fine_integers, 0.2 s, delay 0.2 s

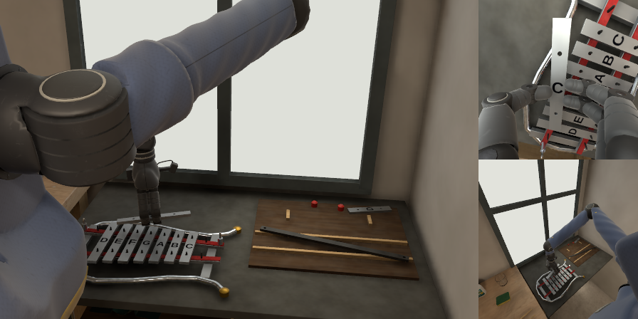R 660 -143 70, 0 -7 -100, -96 -29 1, 17, tips 0 -21 159, 15 19 160, -15 19 160. Base. Camera -580 -538 827, 90 11 -41, 13 -99 2
65954,-14256,7035,24853,-18379,657,1747,0,-2109,15915,1517,1886,15987,-1517,1890,15980,0,0,0

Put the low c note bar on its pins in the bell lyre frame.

61688,-6945,7056,29283,-9294,355,254,0,-672,15059,1517,823,15498,-1517,806,15487,8,-1,-1
